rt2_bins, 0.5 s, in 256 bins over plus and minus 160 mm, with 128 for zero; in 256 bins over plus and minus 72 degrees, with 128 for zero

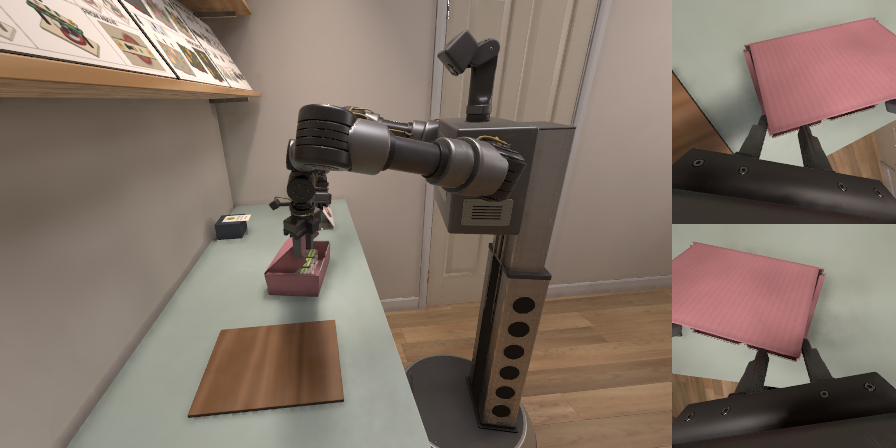R 539 -5 148, 9 19 -98, 48 -87 -12, 45. L 532 179 148, 11 -18 -98, -41 -91 12, 42. Base. Camera 277 968 552, 18 -91 -37, -98 -17 -5

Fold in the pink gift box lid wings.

0 117 126 109 124 128 152 158 116 129 109 132 128 104 154 128 128 128
